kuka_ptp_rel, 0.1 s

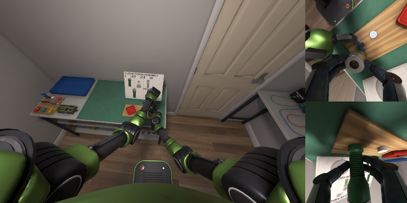R joints -32 10 58 -78 -43 -15, 623 23 55, 73 42 -54, -50 87 0, 24, tips 0 -21 144, 12 21 146, -12 20 146. L joints -23 30 61 -29 -79 -110, 626 27 132, -11 -11 -99, 70 69 -15, 36, tips 0 26 144, 12 -27 147, -12 -28 147. Torso joints 786. Camera 107 2 959, 57 2 -82, 3 -100 0

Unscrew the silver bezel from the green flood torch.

R: GRIP(9.2)
L: PTP_REL {A1 0.14, A2 1.62, A3 -2.74, A4 0.73, A5 -5.03, A6 10.60}
L: GRIP(21.1)
